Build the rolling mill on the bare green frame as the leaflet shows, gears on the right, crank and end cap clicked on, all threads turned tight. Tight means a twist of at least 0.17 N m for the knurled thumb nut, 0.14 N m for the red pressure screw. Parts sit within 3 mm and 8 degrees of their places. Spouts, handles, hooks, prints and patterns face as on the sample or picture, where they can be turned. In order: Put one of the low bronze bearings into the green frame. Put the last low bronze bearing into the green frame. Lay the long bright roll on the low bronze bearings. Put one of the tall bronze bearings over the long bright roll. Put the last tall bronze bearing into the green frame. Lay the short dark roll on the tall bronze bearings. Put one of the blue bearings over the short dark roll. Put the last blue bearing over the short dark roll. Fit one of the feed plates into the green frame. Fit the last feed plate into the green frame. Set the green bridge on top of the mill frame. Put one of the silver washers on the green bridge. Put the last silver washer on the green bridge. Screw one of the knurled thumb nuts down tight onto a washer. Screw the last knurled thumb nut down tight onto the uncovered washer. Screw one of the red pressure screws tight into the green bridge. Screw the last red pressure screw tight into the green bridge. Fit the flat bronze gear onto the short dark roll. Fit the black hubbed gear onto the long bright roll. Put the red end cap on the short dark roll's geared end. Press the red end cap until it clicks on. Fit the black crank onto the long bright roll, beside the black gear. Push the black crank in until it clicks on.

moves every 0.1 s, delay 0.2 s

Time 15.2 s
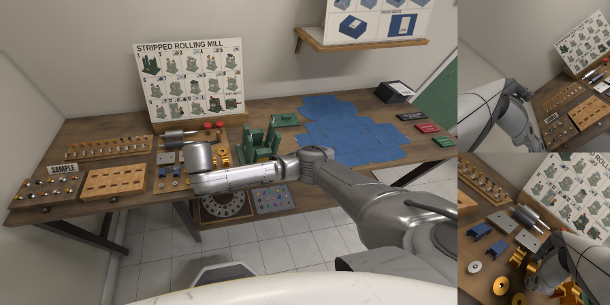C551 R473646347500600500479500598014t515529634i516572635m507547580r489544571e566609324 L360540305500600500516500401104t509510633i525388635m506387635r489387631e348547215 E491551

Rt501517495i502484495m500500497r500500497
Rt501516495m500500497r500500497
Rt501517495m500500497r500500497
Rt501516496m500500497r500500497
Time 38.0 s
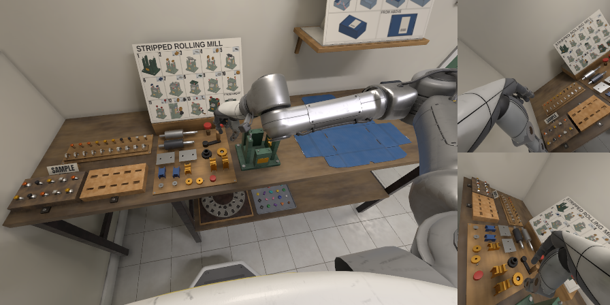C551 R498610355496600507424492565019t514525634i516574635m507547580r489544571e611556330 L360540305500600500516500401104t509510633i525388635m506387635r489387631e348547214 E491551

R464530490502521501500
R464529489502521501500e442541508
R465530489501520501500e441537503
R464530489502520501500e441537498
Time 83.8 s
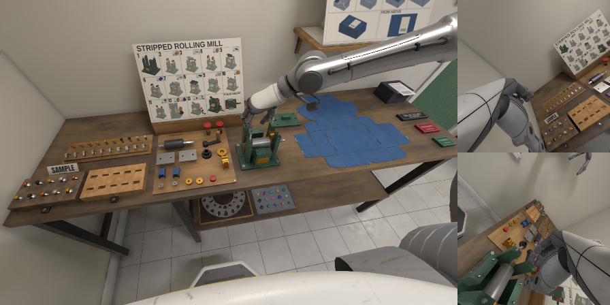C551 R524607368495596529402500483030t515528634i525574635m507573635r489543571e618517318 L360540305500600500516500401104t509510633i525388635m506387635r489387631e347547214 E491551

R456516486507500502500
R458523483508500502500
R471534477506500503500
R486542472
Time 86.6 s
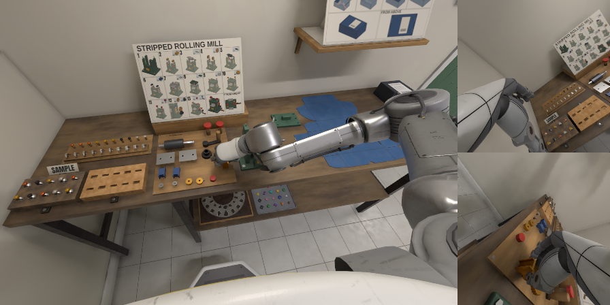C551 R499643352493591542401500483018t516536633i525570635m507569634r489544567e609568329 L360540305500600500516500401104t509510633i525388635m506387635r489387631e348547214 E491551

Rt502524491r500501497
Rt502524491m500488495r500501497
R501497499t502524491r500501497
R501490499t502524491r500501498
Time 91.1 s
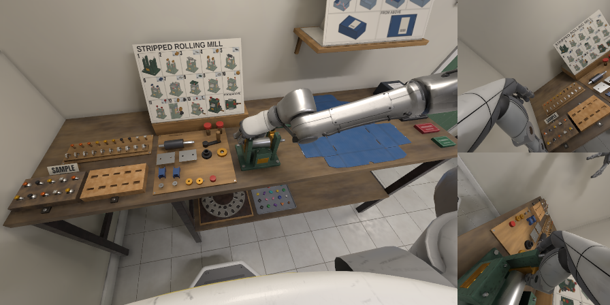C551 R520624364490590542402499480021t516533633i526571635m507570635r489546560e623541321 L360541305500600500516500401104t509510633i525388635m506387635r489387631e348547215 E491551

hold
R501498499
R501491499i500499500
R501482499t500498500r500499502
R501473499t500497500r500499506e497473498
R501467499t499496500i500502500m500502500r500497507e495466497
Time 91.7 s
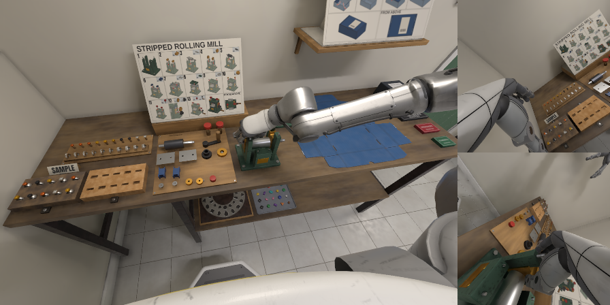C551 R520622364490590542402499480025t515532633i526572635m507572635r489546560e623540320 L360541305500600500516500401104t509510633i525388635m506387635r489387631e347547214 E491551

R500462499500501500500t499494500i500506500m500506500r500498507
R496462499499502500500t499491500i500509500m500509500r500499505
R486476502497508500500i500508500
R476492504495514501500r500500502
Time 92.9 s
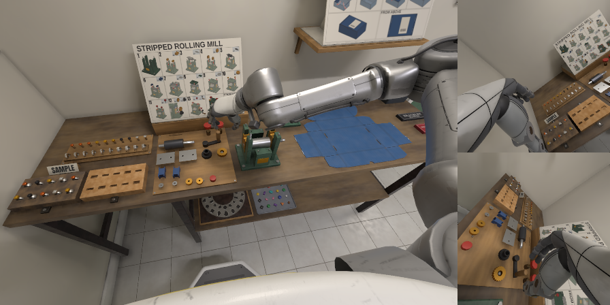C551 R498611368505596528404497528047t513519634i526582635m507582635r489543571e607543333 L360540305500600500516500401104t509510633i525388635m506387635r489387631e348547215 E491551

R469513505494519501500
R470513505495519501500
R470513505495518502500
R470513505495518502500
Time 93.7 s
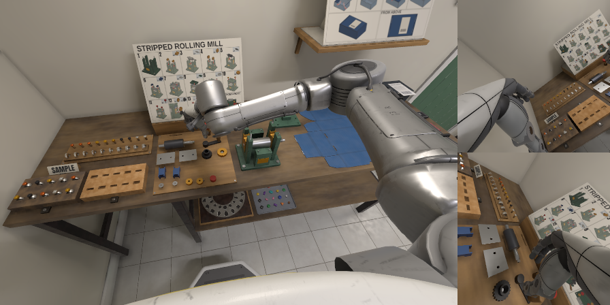C551 R472623372510599507431502572047t513519634i526582635m507582635r489543571e576558343 L360541305500600500516500401104t509510633i525388635m506387635r489387631e348547214 E491551

R470512506495519502500e457514499
R471513506495519502500
R471513506495518502500
R471513505495518501500
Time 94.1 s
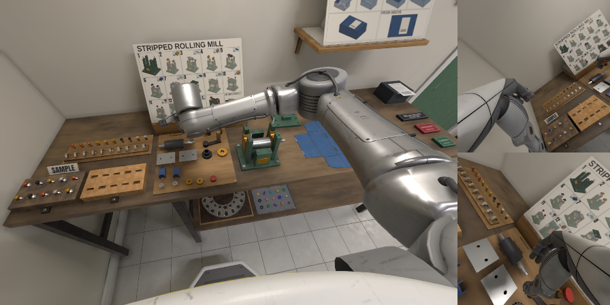C551 R460628374509599495453509588047t513519634i526582635m507582635r489543571e559563344 L360541305500600500516500401104t509510633i525388635m506387635r489387631e348547214 E491551

R472514505495517501500
R476516504496515501500
R485517503498511501500
R493516501499506501500
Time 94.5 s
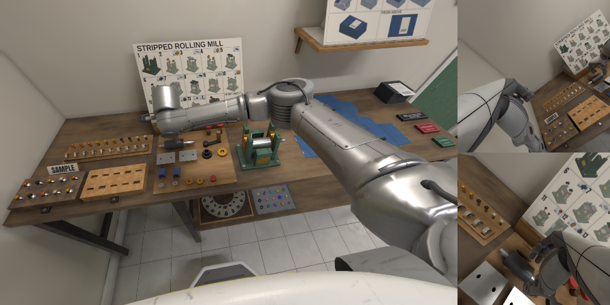C551 R449633376506599486473515595047t513519634i526582635m507582635r489543571e541568341 L360540305500600500516500401104t509510633i525388635m506387635r489387631e348547214 E491551

R499509500
R501503499
hold
hold
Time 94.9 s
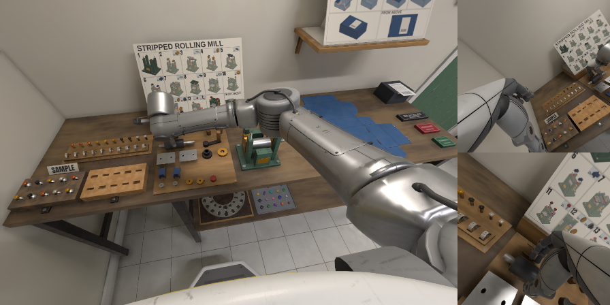C551 R444640377503598483483518597047t513519634i526582635m507582635r489543571e534573339 L361540305500600500516500401104t509510633i525388635m506387635r489387631e348547214 E491551

hold
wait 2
R502498500
hold
hold
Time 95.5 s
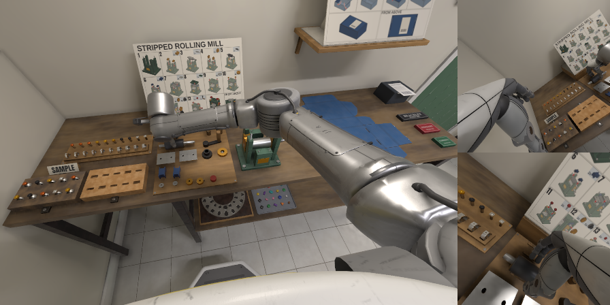C551 R444640377503598483482517597047t513519634i526582635m507582635r489543571e534573339 L361540305500600500516500401104t509510633i525388635m506387635r489387631e348547214 E491551

hold
R501503499
R501508499500501500500
R501511499
R501510500e494503498
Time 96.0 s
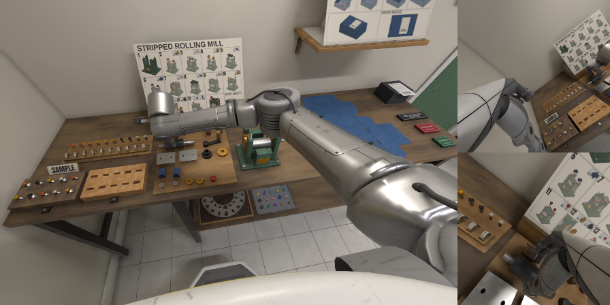C551 R444640377503598483482517597047t513519634i526582635m507582635r489543571e534573339 L361540305500600500516500401104t509510633i525388635m506387635r489387631e348547214 E491551

R501509499
R501506499
R501503499
hold
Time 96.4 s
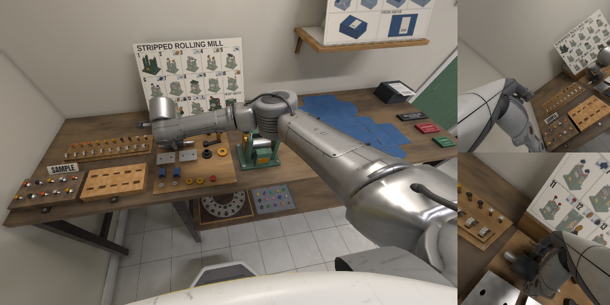C551 R444644377503598483483518597047t513519634i526582635m507582635r489543571e533574338 L361540305500600500516500401104t509510633i525388635m506387635r489387631e348547214 E491551

hold
Rt500502500i500499500m500499500
Rt501506500i500496500m500495500
hold
Rt500501500i500496500m500495500
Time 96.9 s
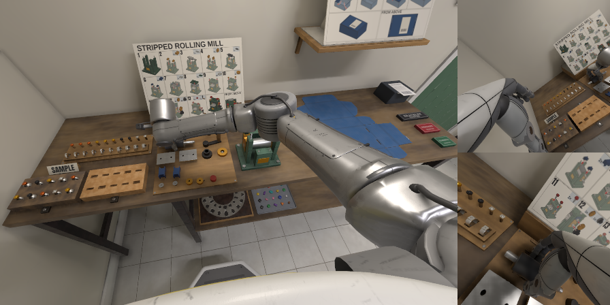C551 R444646377503598483483518597045t514520634i526582635m507581635r489543571e533575338 L361540305500600500516500401104t509510633i525388635m506387635r489387631e348547214 E491551

Ri500496500m500495500
Rm499500500
Rt500502499i500501500m500499499
Rt502520496i499494499m500492497r500500498
Rt504537488i498485496m500483494r500500497
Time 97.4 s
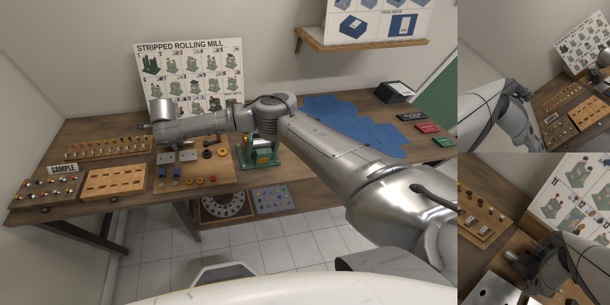C551 R444646377503598483483518597040t514521634i526576635m507577636r489543571e533575338 L361540305500600500516500401104t509510633i525388635m506387635r489387631e348547214 E491551

R501499499t506547481i497477493m499477491r500500497
Rt505545481r500500497
Rt505545481i497477493m498476490r500500497
Rt505545481r500500497
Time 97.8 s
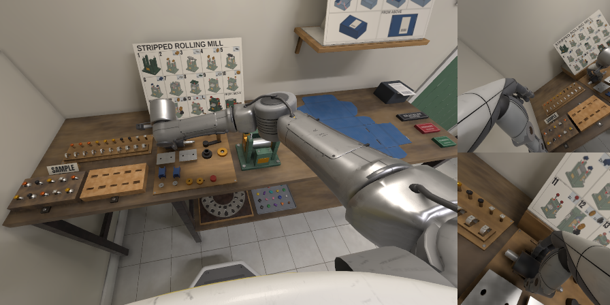C551 R444646377503598483483518597034t514525634i525576635m507576635r489543568e533575338 L361540305500600500516500401104t509510633i525388635m506387635r489387631e348547214 E491551

Rt505545481r500501497
Rt505545481r500501497
R502497500t505546480m500477491r500501497
R501491500t505546480
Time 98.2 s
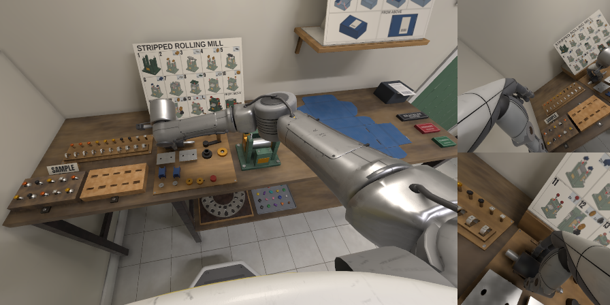C551 R444646377503598483483518597034t514525634i524575635m505575635r489544564e533575338 L361540305500600500516500401104t509510633i525388635m506387635r489387631e348547215 E491551

R501482500t505546480r500501498
R501467499t504545481m500476490
R502455498t504545480r500501499
R505443498t504545480r500502499e506471508
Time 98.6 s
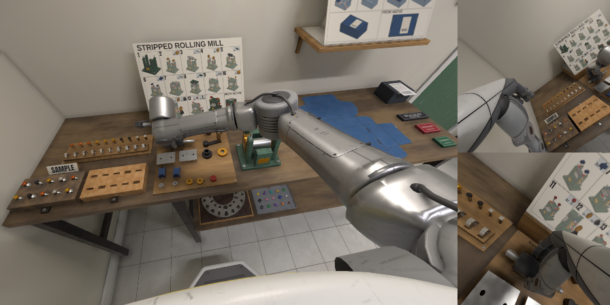C551 R445642377503598483483518597035t514525634i524576635m506576635r489545561e534574338 L361540304500600500516500401104t509510633i525388635m506387635r489387631e348547214 E491551

R512442498t504545480e513468509
R525448497t504545481e526471510
R539459496t503544481e536479510
R549470495499500500500t503544481e546485508
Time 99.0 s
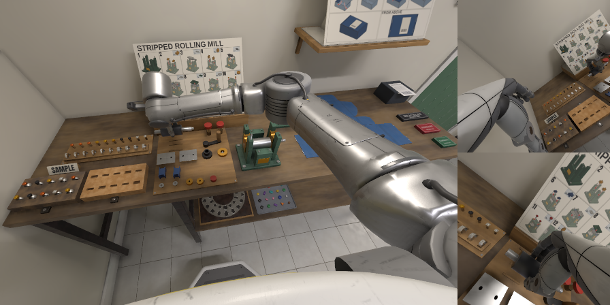C551 R447622377503599483483517597034t514525634i525576635m506576635r489547560e538564341 L361540304500600500516500401104t509510633i525388635m506387635r489387631e348547214 E491551

R554476494t503545481e550489505
R556483493t503544481e551491502
R556486493498500499500t503544481e551491499
R556488493t503544481e550492496
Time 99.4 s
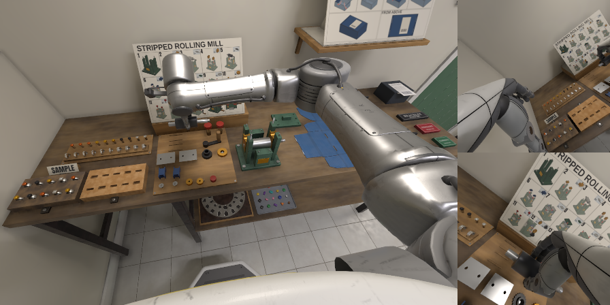C551 R466612375503599483483517597035t514525634i525576635m506576635r489547560e556558344 L361540304500600500516500401104t509510633i525388635m506387635r489387631e348547214 E491551

R557488493t503544481e553494492
R557489493t502544481e553491489
R557488493t502544481e552490486
R557489493498500499500t502544481e551489483
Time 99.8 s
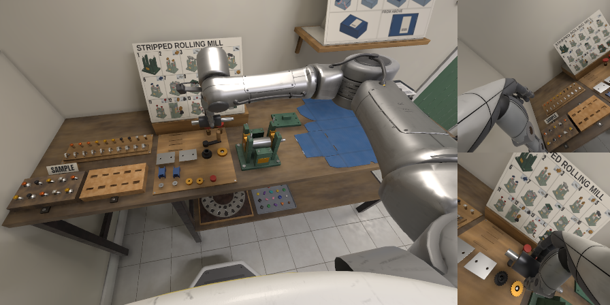C551 R489608372503598482483518597035t514525634i525576635m506576635r489547560e579555343 L360540304500600500516500401104t509510633i525388635m506387635r489387631e348547214 E491551

R557488493t502544481e548489481
R556488493t502544481e548489478
R556488493t502544481e548488475
R553490494t502544481e544489473
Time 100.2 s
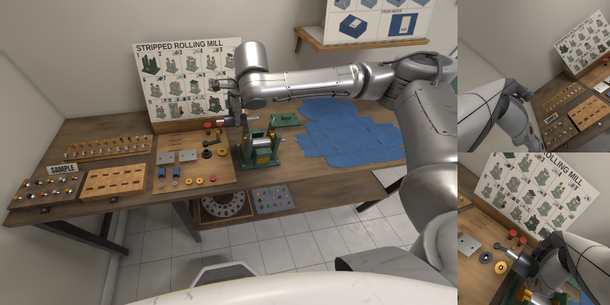C551 R511605369503598481483519597035t514525634i525576635m506576635r489547560e600551336 L360540304500600500516500401104t509510633i525388635m506387635r489387631e348547214 E491551

R547494495499500500500t502544481e537490474
R531503496t501544481i499476492e524497483
R515508498t501544481e509500492
R504507499t501544481
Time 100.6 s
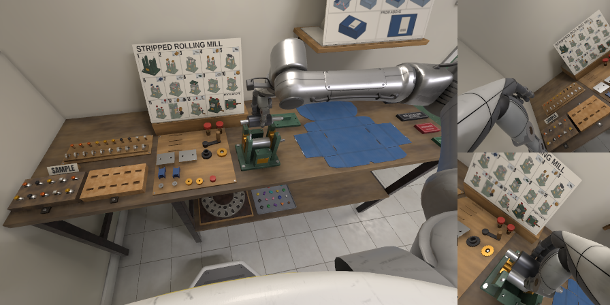C551 R531604368503598480483520597035t514525634i525576635m506576635r489547560e618548325 L360541304500600500516500401104t509510633i525388635m506387635r489387631e347548214 E491551

Rt501544481i497477493
Rt501544481
Rt501544481
Rt501544481
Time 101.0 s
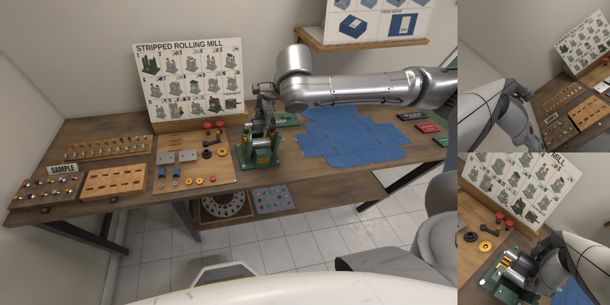C551 R533606367504598480483521596034t514525634i527576635m507576636r489547560e621548322 L360540305500600500516500401104t509510633i525388635m506387635r489387631e348547214 E491551

R501496499t501544481
R501500499t501544481
R501507499t501544481
R501515498500500499500t501544481
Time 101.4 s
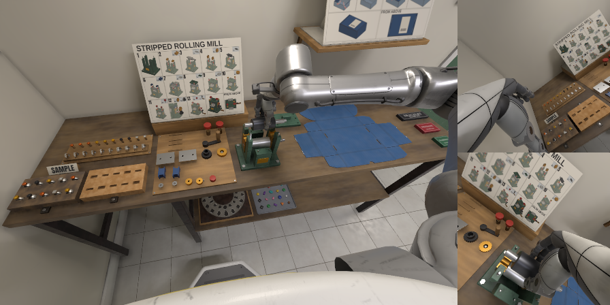C551 R533606367504598480483520596034t514525634i527576635m507576636r489547560e621548323 L360540304500600500516500401104t509510633i525388635m506387635r489387631e347547214 E491551

R502520498t501544481i496477492
R502519497500501500500t501544481
R501514498t501544481
R500509498t501544481
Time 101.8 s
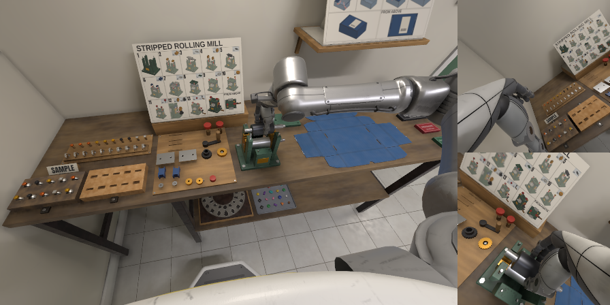C551 R533614367505598480484521596034t514525634i526576635m507576636r489547560e620552323 L360540305500600500516500401104t509510633i525388635m506387635r489387631e347547214 E491551

R500506499t501544481
R501505499t501544481
R501504499t501544481
R501502499t500544481
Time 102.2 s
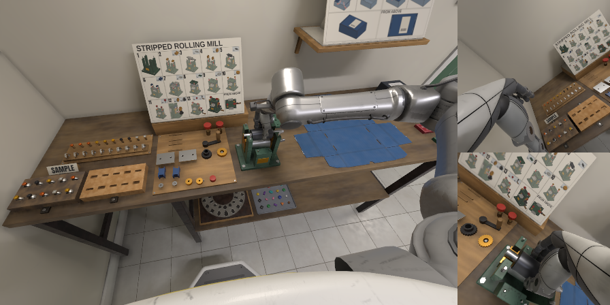C551 R533619367504598480484521597034t514525634i525576635m507576636r489547560e620556323 L360540304500600500516500401104t509510633i525388635m506387635r489387631e347547214 E491551

R501499499t500544481
R501498499t500544481
Rt500544481
Rt500544481
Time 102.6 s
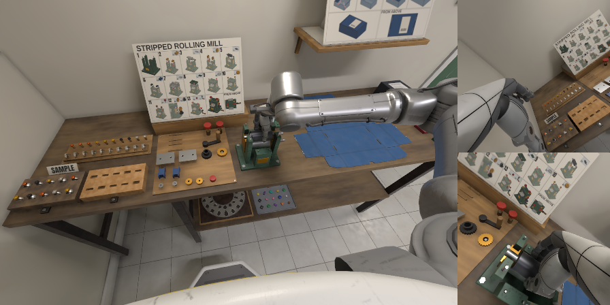C551 R533621367504598480484521597034t514525634i525576635m507576635r489547560e620557323 L360540304500600500516500401104t509510633i525388635m506387635r489387631e347547214 E491551

Rt500544481
R501499499t499534488i498482495m499481493
Rt499512497i500494499m500493498
Rt500499500i500501500m500501500
hold
Ri500501500
Rt500501500m500501500
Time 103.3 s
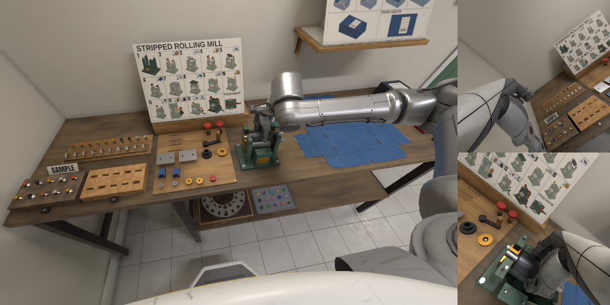C551 R533621367504598480484521597038t514523634i526577635m507577636r489547560e620557323 L360540305500600500516500401104t509510633i525388635m506387635r489387631e347547214 E491551

Rt500498500i500503500m500502500
Rt499494500i500507500m500506500r500498503
Rt499493500i500508500m500507500r500497507
R501500499t499496500i500504500m500504500r500497507
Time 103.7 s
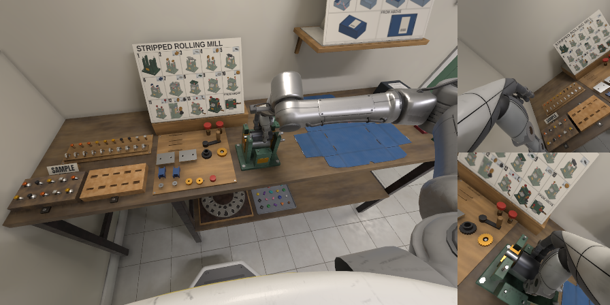C551 R533621367504598480484521597042t514521634i526580636m507579636r489547560e620557323 L360540305500600500516500401104t509510633i525388635m506387635r489387631e347547214 E491551

R501498499t500500499m500500499r500499506
R501491499t500501500i500498500r500500504
R501482499t500503500m500498500r500500504
R501473499t501506500i500495500m500495500
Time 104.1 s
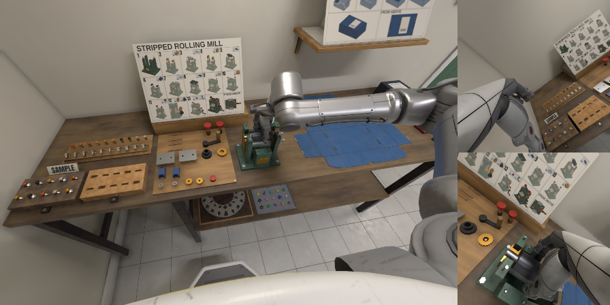C551 R533621367504598480484521597052t513517634i526585636m507584635r489544569e620557323 L360540305500600500516500401104t509510633i525388635m506387635r489387631e347547214 E491551

R501466499t501509500i500492500
R500458499t501504500i500495500m500495500e500472501
R498454498500498500500t500503500i500494500m500495500
R487463495500492501500t500503500m500495500
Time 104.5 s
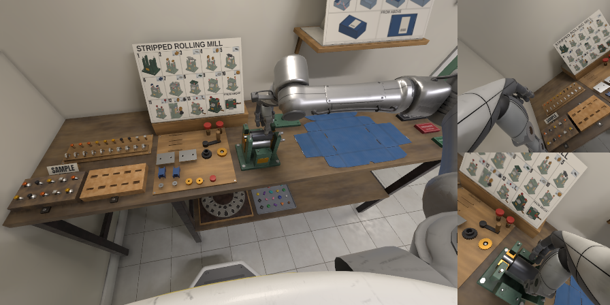C551 R533610367504598480484521597039t514524634i526578636m507579635r489544572e621552323 L360540305500600500516500401104t509510633i525388635m506387635r489387631e347547214 E491551

R474478491501486502500t500499500i500499500m500499500
R466496489501482502500t501511498i499494499m500495499r500500498
R465509488502481502500t500501500i500499500m500499500r500500499
R465517488502481503500t500504499i500497499m500497499
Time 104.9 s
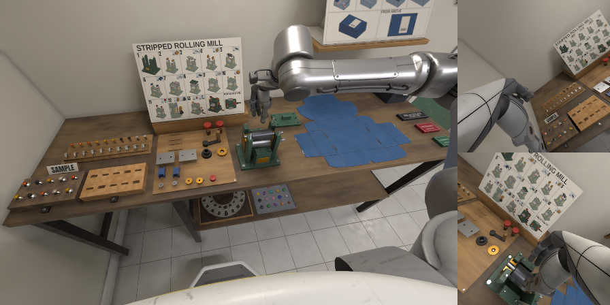C551 R526597365505598482471519594033t514526634i526575636m507575635r489544572e618543325 L360540305500600500516500401104t509510633i525388635m506387635r489387631e347547215 E491551

R465519487502481503500t499497501i500502500m500502500r500500501
R465519488501481503500
R465520488501481503500m500502501
R465521488502481503500e478519511
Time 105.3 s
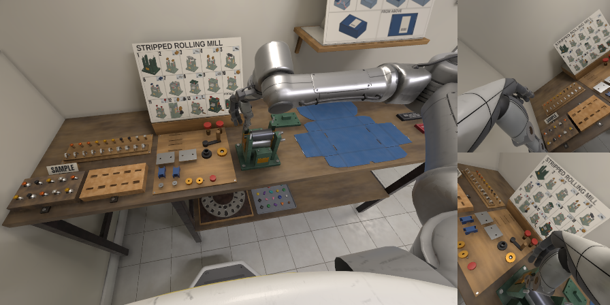C551 R511603360507599486446516583028t515529634i525572635m507573635r489544571e611549330 L360540305500600500516500401104t509510633i525388635m506387635r489387631e348547215 E491551

R466520488502481503500e478517510
R466520488502481503500e478518509
R466521488502481503500e476518509
R465520488502481504500
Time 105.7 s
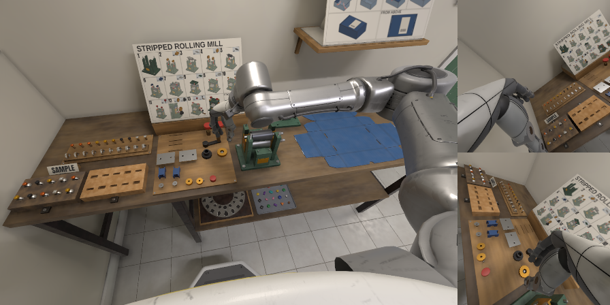C551 R496612356508599489425513565030t515528634i525573635m507574635r489544571e602557335 L360541305500600500516500401104t509510633i525388635m506387635r489387631e348547214 E491551

R465519488502482504500
R465520488501481503500
R466520488501481503500
R466519488502481503500
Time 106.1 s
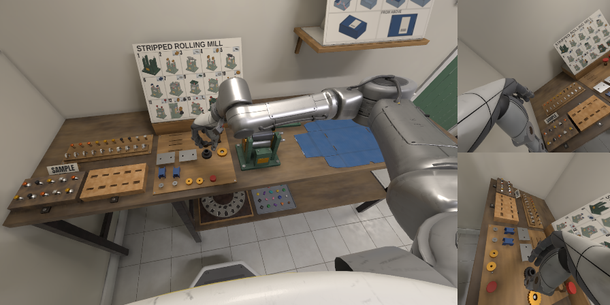C551 R482621351506600494410508544030t515528634i525574635m507574635r489544571e592564338 L360540305500600500516500401104t509510633i525388635m506387635r489387631e348547214 E491551

R466520488502481503500
R466520488502481503500
R466519488502482503500
R468518489502483503500
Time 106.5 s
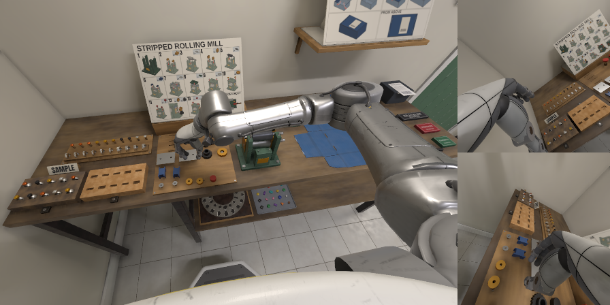C551 R467630347504600497402505517030t515528634i525574635m507574635r489544571e580569341 L360540305500600500516500401104t509510633i525388635m506387635r489387631e348547214 E491551

R471516490501484503500e468502503
R480514492501489502500
R488511495501493502500
R497507497
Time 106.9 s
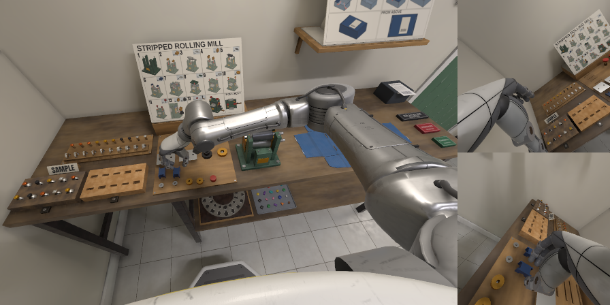C551 R454637343501600499400501494030t515528634i525574635m507574635r489544571e567572342 L360540305500600500516500401104t509510633i525388635m506387635r489387631e348547214 E491551

R500502499
hold
hold
R501503500
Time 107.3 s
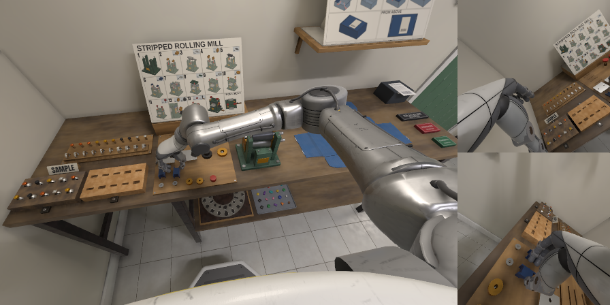C551 R452640342500600500401500490030t515528634i525574635m507574635r489544571e563573342 L360540305500600500516500401104t509510633i525388635m506387635r489387631e348547214 E491551

R501508500
R501511500
R501510499t500502500i500499500m500498500
R501508499i501500500m500499500
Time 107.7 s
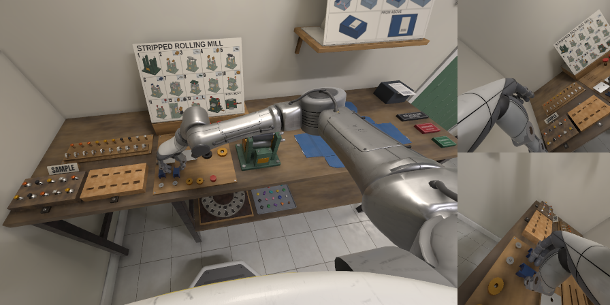C551 R452642343500600500401500490030t515528634i525574635m507574635r489544571e563574342 L360540305500600500516500401104t509510633i525388635m506387635r489387631e348547215 E491551

R501507499t501509499i500497500m500496499r500500499
R501504499t500501500i500498500m500498500r500499500
Rt500505499i500498500m500497499r500500499
Rt499497500m500500501r500500501
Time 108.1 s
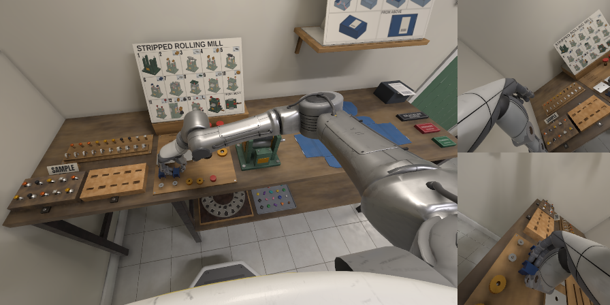C551 R452646343500600500401500490023t516533634i526572635m507571635r489544571e563577341 L360540305500600500516500401104t509510633i525388635m506387635r489387631e348547215 E491551

Rt500499500m500499500
Rt500498500i500496500m500496500
Rm500495500
Ri500496500m500495500
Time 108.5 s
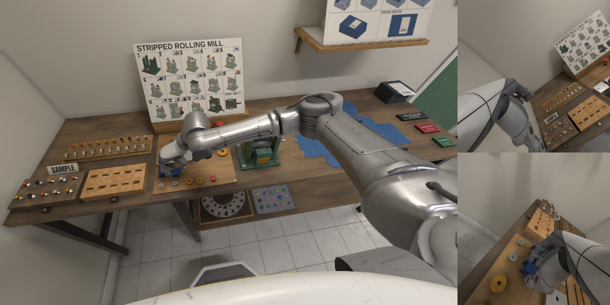C551 R452646343500600500401500490023t515531634i526571635m507570635r489543572e563577341 L360540305500600500516500401104t509510633i525388635m506387635r489387631e348547215 E491551

Rt500499500i500495500m500501500
Ri500495500
Rt500505499i499499499m500497499r500500499
Rt501514497i499497498m500492497r500500497
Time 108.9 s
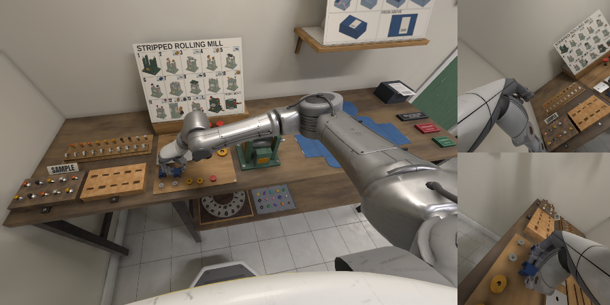C551 R452646343500600500401500490022t515529634i526566636m507568636r489543572e563577341 L360540305500600500516500401104t509510633i525388635m506387635r489387631e348547215 E491551

Rt502521494i498494497m500489496
Rt502520494i499492497r500500497
Rt501519494i499491497m499490496r500500497
Rt501518494r500500497
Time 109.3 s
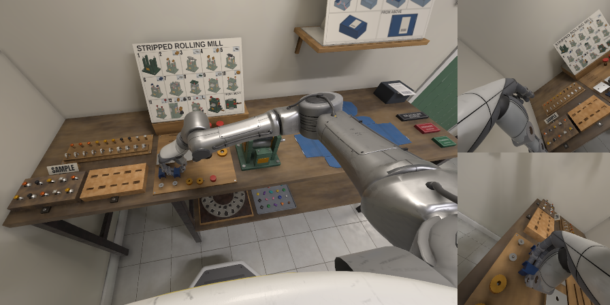C551 R452646343500600500401500490018t516532634i525566635m507566635r489543569e563577341 L360540305500600500516500401104t509510633i525388635m506387635r489387631e348547214 E491551

Rt501518494r500500497
Rt501518494r500501497
Rt501518494r500501497
R501497499t501518494r500501497
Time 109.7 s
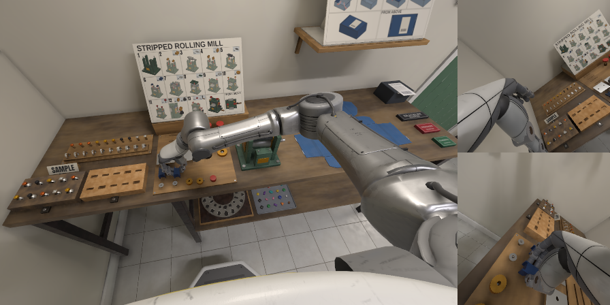C551 R452646343500600500401500490018t516532633i526566635m507566635r489544565e563577341 L360540305500600500516500401104t509510633i525388635m506387635r489387631e348547215 E491551

R501491499t501518495
R501481499t501518495r500501498
R501467499t501518495
R502456499t501519494r500501499
